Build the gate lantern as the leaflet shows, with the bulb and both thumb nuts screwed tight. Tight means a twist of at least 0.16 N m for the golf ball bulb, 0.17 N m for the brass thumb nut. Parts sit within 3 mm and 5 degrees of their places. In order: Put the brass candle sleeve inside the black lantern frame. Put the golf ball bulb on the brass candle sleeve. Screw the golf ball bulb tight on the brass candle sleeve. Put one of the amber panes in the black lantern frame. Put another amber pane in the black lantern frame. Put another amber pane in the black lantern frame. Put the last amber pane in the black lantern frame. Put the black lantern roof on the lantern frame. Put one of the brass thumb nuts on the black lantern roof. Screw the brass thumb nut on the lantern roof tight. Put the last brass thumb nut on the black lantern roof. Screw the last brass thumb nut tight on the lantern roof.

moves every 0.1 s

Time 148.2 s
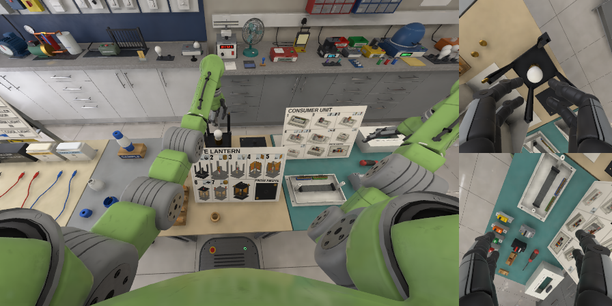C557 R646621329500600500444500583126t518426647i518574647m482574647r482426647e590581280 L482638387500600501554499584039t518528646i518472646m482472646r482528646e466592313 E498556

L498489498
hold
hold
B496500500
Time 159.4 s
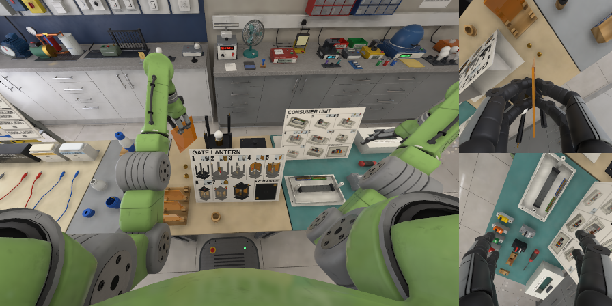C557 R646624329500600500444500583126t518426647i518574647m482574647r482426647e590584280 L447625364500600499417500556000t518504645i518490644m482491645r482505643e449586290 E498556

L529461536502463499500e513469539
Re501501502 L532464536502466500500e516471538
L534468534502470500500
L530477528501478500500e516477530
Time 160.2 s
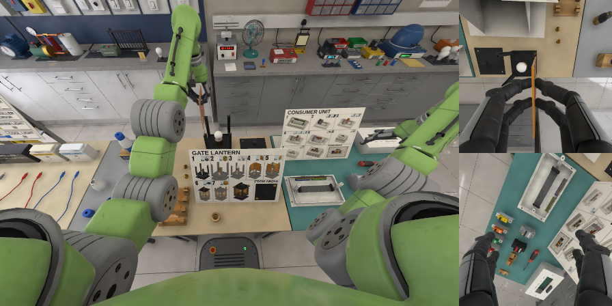C557 R646624329500600500444500583126t518426647i518574647m482574647r482426647e590585279 L466608384499600500400499497000t518504645i518490644m482491644r482505642e458568310 E498556

L497500498501500499500
hold
hold
hold
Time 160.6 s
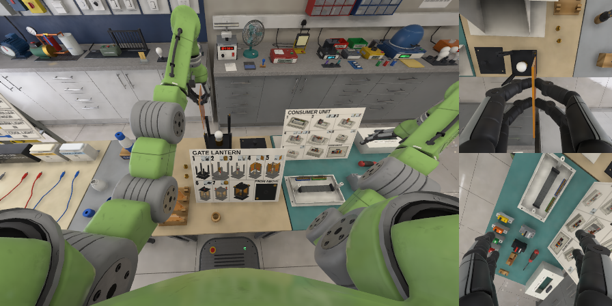C557 R646624329500600500444500583126t518426647i518574647m482574647r482426647e591584280 L467608385500600500400500497000t518504645i518490644m482491644r482505642e458569311 E498556

hold
hold
hold
L497499498
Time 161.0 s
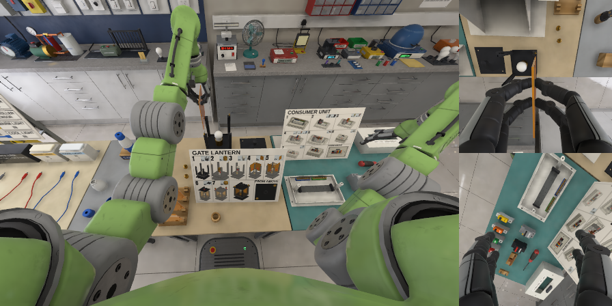C557 R646624329500600500444500583126t518426647i518574647m482574647r482426647e590584280 L466608385500600501400500497000t518504645i518490644m482491644r482505642e458569310 E498556

hold
L498498499
Lt500486492m500513494
hold
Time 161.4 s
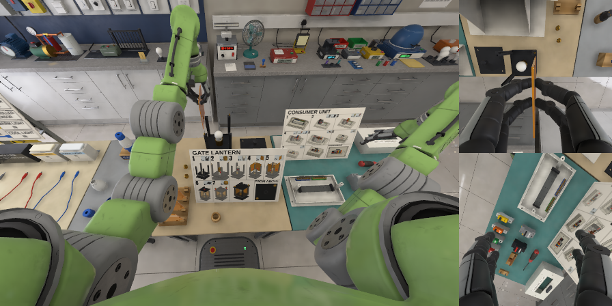C557 R646624329500600500444500583126t518426647i518574647m482574647r482426647e590584280 L466608385500600501400500497000t518504645i518490644m482491644r482505642e458569311 E498556

hold
L498506497500500499500
L498513496499500498500
L498516496
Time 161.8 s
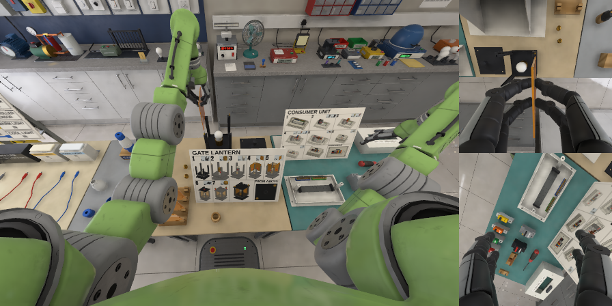C557 R646624329500600500444500583126t518426647i518574647m482574647r482426647e590584280 L466611385501600500400501497000t518504645i518490644m482491644r482505642e457571311 E498556

L499513497
L499509498
L499505498
L499503498
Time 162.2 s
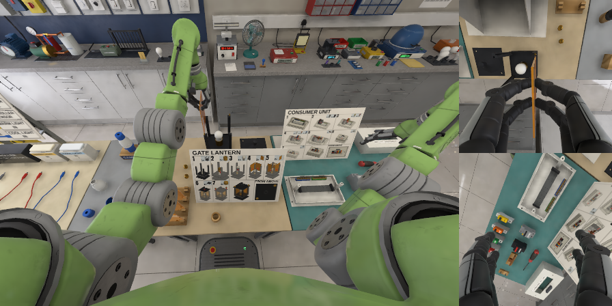C557 R646624329500600500444500583126t518426647i518574647m482574647r482426647e590584280 L466615384502600499400502497000t518504645i518490644m482491644r482505642e457574310 E498556

L499504498
L499508498
L499510498
hold
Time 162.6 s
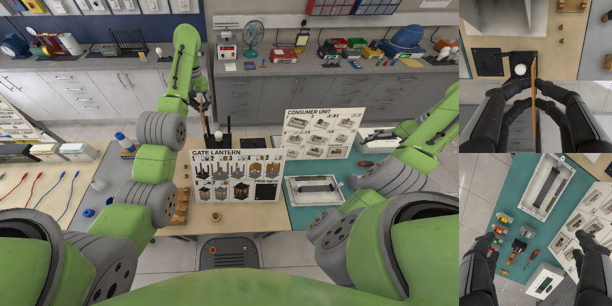C557 R646624329500600500444500583126t518426647i518574647m482574647r482426647e590584280 L466619384502600499400502497000t518504645i518490644m482491644r482505642e457577310 E498556

L499501498
hold
hold
hold
hold
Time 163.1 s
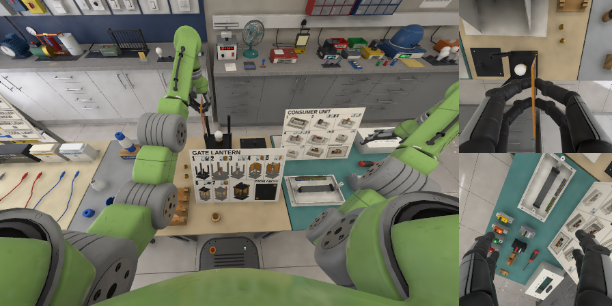C557 R646624329500600500444500583126t518426647i518574647m482574647r482426647e590584280 L466619384502600500400502497000t518504645i518490644m482491644r482505642e457578310 E498556

L498515498
L498532498
L498543498
L499544498
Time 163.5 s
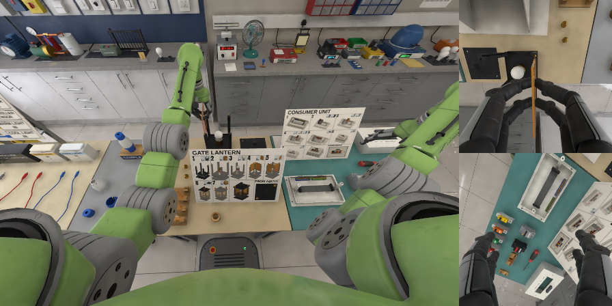C557 R646624329500600500444500583126t518426647i518574647m482574647r482426647e590584280 L466633384502600499400502497000t518504645i518490644m482491644r482505642e457585310 E498556

L499546498
Re501499502 L499545498e500533498
L499538498
L499532497
